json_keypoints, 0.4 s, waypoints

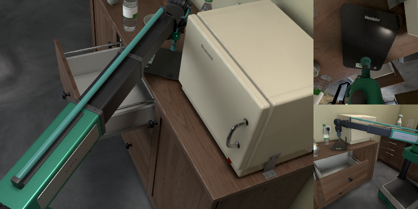R 707 -582 889, 0 0 -100, -100 9 0, 40. Camera -373 -189 1794, 65 -21 -73, -24 -97 7
{"arm": {"points": [707.2, -582.9, 1008.6, 736.8, -585.3, 888.5, 677.1, -579.6, 888.7]}}

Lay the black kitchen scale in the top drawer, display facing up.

{"arm": {"points": [706.1, -581.2, 939.1, 715.9, -582.0, 819.1, 696.0, -580.1, 819.1]}}
